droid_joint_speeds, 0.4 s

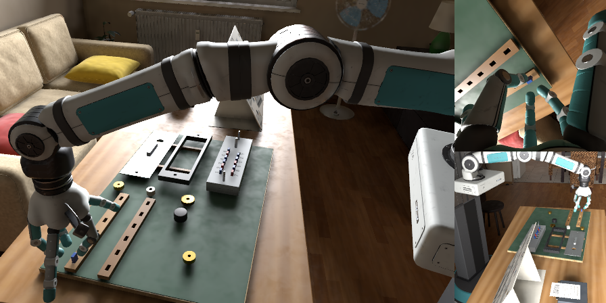R joints -24 76 37 0 67 13, 737 302 60, -1 0 -100, 98 18 -1, 26, tips 0 -21 147, 113 -36 129, 13 17 147, -12 17 146, -112 -37 129. Torso joints 738. Base. Camera 300 638 591, 30 -79 -53, -92 -38 5

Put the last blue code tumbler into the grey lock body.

[0.00, 0.08, -0.05, 0.00, -0.03, -0.01, 0.91, 0.000, 0.014, 0.000, 0.000, 0.000, 0.000, -0.012, -0.016, -0.002, 0.006, -0.011, -0.002, 0.000, 0.000, 0.000, 0.000, 0.000, 0.000, 0.000]
